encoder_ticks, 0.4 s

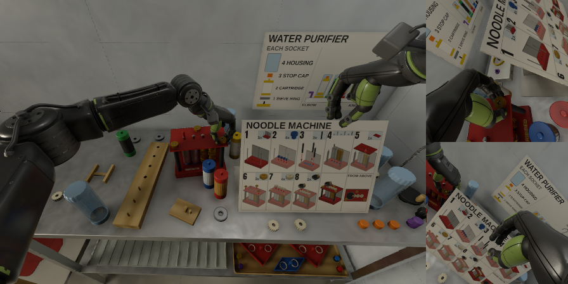R joints 128 68 -95 119 92 -82 43, 424 -258 1177, 0 0 -100, 98 17 0, 12, tips 15 33 124, 24 60 126, 7 61 125, -10 40 66, -22 39 59. L joints 89 21 -88 79 89 -54 -1, 560 -22 989, 0 0 -100, -52 86 0, 18, tips 16 -30 124, 23 -64 126, 6 -62 125, -10 -41 57, -22 -41 51. Torso joints 428. Base. Head 1 43. Camera 106 0 1402, 73 1 -69, 2 -100 0
3507,2819,964,3405,3096,1119,2538,12,15,33,124,24,60,126,7,61,125,-10,40,66,-22,39,59,3058,2286,1044,2946,3062,1433,2036,18,16,-30,124,23,-64,126,6,-62,125,-10,-41,57,-22,-41,51,428,0,0,2048,2061,2540

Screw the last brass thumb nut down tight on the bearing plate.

3507,2818,964,3404,3096,1119,2538,13,15,33,124,24,60,126,7,60,126,-10,40,66,-21,39,60,3016,2171,1148,2651,3319,1204,1376,3,15,-41,121,23,-57,123,6,-59,124,-11,-42,56,-21,-41,52,428,0,0,2048,2061,2540
